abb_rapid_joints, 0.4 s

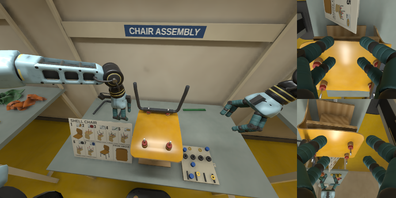R joints 91 86 -77 111 -59 94 21, 384 -306 1164, -6 45 -89, -99 -15 0, 56, tips 19 -36 131, 19 36 131, -19 35 131, -19 -36 131. L joints 128 41 -126 113 -67 71 58, 429 153 1099, 0 -2 -100, 100 -2 0, 36, tips 19 26 131, 19 -26 131, -19 -26 131, -19 26 131. Torso joints 794. Base. Camera 135 5 1498, 72 6 -70, 8 -100 0
T_ROB_R: MoveAbsJ [90.8,85.8,-76.6,111.1,-59.0,93.9,20.9], vmax, fine, tool0;
T_ROB_R: g_MoveTo 56.0;
T_ROB_R: Set_thumb [18.5,-36.0,131.1];
T_ROB_R: Set_index [18.6,36.2,130.7];
T_ROB_R: Set_middle [-18.6,35.4,131.0];
T_ROB_R: Set_ring [-18.6,-35.8,131.1];
T_ROB_L: MoveAbsJ [127.7,40.7,-126.2,113.2,-66.7,70.6,58.3], vmax, fine, tool0;
T_ROB_L: g_MoveTo 35.9;
T_ROB_L: Set_thumb [18.6,26.4,130.6];
T_ROB_L: Set_index [18.6,-25.7,130.9];
T_ROB_L: Set_middle [-18.6,-25.9,130.9];
T_ROB_L: Set_ring [-18.6,25.9,130.8];
Set_torso [794.1];
Set_base [0.0,0.0,0.0];

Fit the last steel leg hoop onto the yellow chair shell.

T_ROB_R: MoveAbsJ [90.8,85.8,-76.5,111.1,-59.1,94.0,21.0], vmax, fine, tool0;
T_ROB_R: g_MoveTo 56.3;
T_ROB_R: Set_thumb [18.5,-36.1,131.2];
T_ROB_R: Set_index [18.6,36.4,130.7];
T_ROB_R: Set_middle [-18.6,35.7,131.0];
T_ROB_R: Set_ring [-18.6,-36.1,131.2];
T_ROB_L: MoveAbsJ [130.2,74.5,-122.2,113.5,-60.6,85.2,29.2], vmax, fine, tool0;
T_ROB_L: g_MoveTo 40.1;
T_ROB_L: Set_thumb [18.6,27.3,130.6];
T_ROB_L: Set_index [18.6,-28.4,130.9];
T_ROB_L: Set_middle [-18.6,-28.6,130.8];
T_ROB_L: Set_ring [-18.6,27.1,130.8];
Set_base [-0.2,0.0,0.0];
